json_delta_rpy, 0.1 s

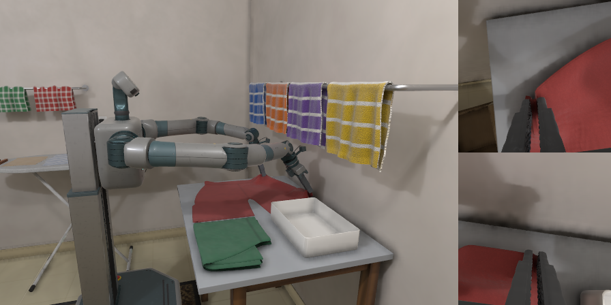R 918 -183 880, 57 0 -82, 1 -100 0, 8. L 818 186 851, 31 0 -95, 1 -100 0, 10. Base. Camera 222 -1351 1392, 23 94 -24, 97 -24 0

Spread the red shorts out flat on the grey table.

{"right": {"position": {"x": -8.5, "y": -0.2, "z": 11.8}, "rotation": {"roll": 0.0, "pitch": -0.3, "yaw": 0.0}, "grip": 0.03}, "left": {"position": {"x": -3.7, "y": 0.0, "z": 7.1}, "rotation": {"roll": 0.0, "pitch": -0.7, "yaw": 0.0}, "grip": 0.04}}
